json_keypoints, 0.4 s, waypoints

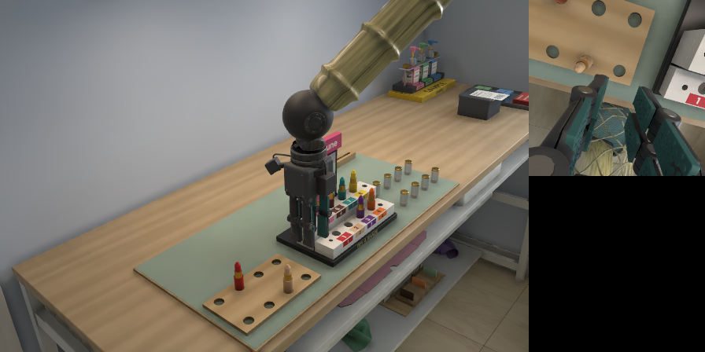R 602 42 994, 0 -1 -100, 0 -100 1, 30. Base. Camera 82 685 1519, 63 -64 -44, -73 -68 -5
{"arm": {"points": [602.4, 43.5, 1114.2, 602.2, 67.2, 994.0, 602.0, 17.5, 994.4]}, "base": [0.0, 0.0, 0.000]}

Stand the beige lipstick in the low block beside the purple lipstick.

{"arm": {"points": [598.9, 90.5, 1089.4, 598.8, 115.2, 969.3, 598.7, 65.5, 969.4]}}
